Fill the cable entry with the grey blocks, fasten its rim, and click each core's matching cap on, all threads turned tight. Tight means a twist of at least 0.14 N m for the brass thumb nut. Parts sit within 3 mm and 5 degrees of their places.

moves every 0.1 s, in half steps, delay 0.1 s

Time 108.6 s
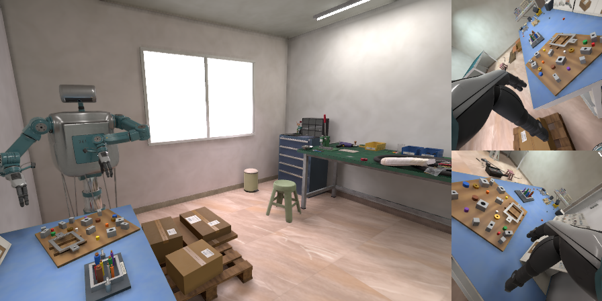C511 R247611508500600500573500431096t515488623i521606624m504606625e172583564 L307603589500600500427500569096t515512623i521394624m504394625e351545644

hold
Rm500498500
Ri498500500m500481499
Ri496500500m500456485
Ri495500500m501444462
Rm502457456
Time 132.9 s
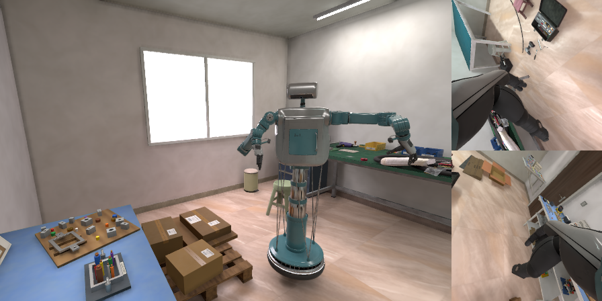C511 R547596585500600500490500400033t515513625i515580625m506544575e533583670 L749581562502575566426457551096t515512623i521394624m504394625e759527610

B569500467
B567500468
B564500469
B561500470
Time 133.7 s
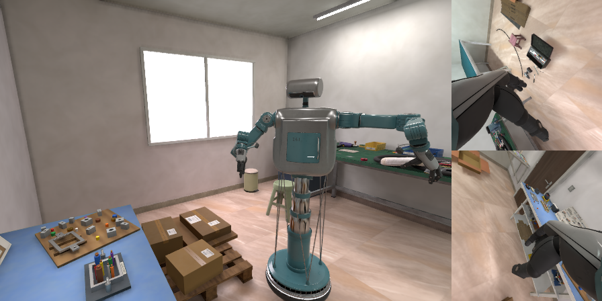C511 R518596549500600500472500404033t515513625i515580625m506544575e520583636 L712581489514575565437457564096t515512623i521394624m504394625e731527534

B535501483
B529501486
B522500490
B514500494
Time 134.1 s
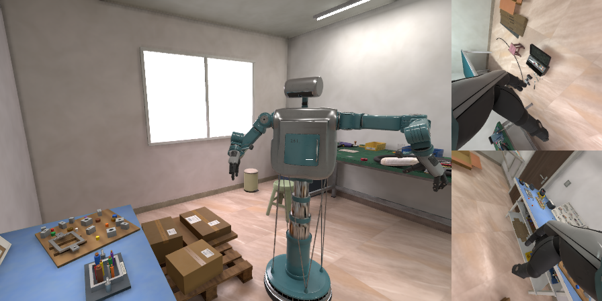C511 R508596540500600500467500406033t515513625i515580625m506544575e515583627 L698581470518575564440457567096t515512623i521394624m504394625e720527513

B506500497
hold
hold
hold
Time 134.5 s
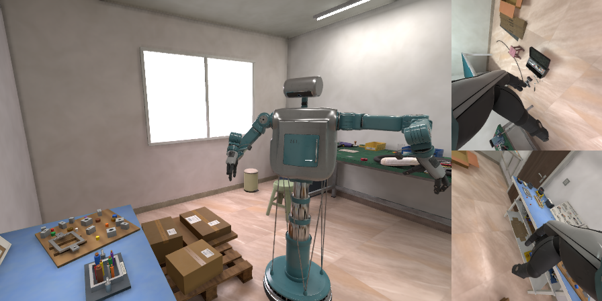C511 R506596539500600500465500406033t515513625i515580625m506544575e513583624 L695581465519575564441457568096t515512623i521394624m504394625e717527509

hold
hold
hold
L501498502488508507500
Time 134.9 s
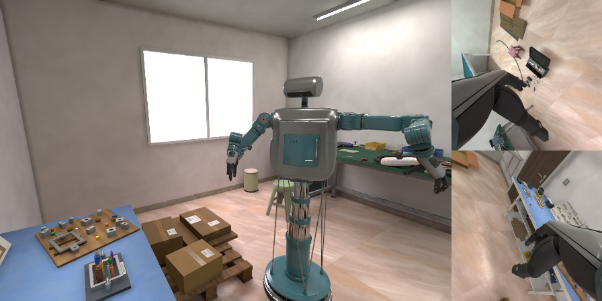C511 R506596539500600500465500406033t515513625i515580625m506544575e513583625 L695581465519575564441457568096t515512623i521394624m504394625e717527509

L499498503477518513500
L500496504472522517500
L500496504472520517500
L501496504472520517500
